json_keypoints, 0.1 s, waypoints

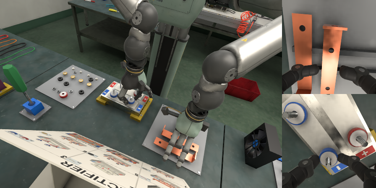R 539 39 70, -1 0 -100, -87 50 1, 28, tips 0 -24 145, 23 84 142, 0 21 146, -23 84 142. L 584 268 36, 0 -1 -100, -100 -1 0, 30, tips 0 25 129, 23 -102 129, 0 -22 131, -23 -103 129. Base. Camera 903 200 517, -66 -23 -72, -44 89 12
{"right": {"points": [540.2, 38.6, 190.2, 560.2, 27.3, 70.0, 518.8, 51.1, 70.4], "thumb": [0.0, -24.2, 144.6], "index": [23.0, 84.0, 141.8], "middle": [0.0, 21.3, 146.2], "ring": [-23.0, 84.1, 141.7]}, "left": {"points": [584.3, 268.8, 156.1, 559.5, 267.9, 36.1, 609.0, 268.3, 36.1], "thumb": [0.0, 24.9, 129.3], "index": [23.0, -102.3, 129.2], "middle": [0.0, -22.4, 130.8], "ring": [-23.0, -102.6, 129.0]}, "base": [0.0, 0.0, 0.000]}

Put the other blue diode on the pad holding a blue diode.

{"right": {"points": [540.2, 39.3, 182.8, 553.4, 31.3, 62.7, 525.5, 47.2, 62.9], "thumb": [0.0, -19.5, 143.4], "index": [23.0, 84.0, 141.7], "middle": [0.0, 14.2, 144.3], "ring": [-23.0, 84.2, 141.6]}, "left": {"points": [584.0, 268.5, 156.3, 559.4, 267.6, 36.3, 609.1, 267.7, 36.4], "thumb": [0.0, 24.8, 129.4], "index": [23.0, -101.4, 130.0], "middle": [0.0, -22.7, 131.1], "ring": [-23.0, -102.7, 129.4]}, "base": [0.1, 0.4, 0.000]}
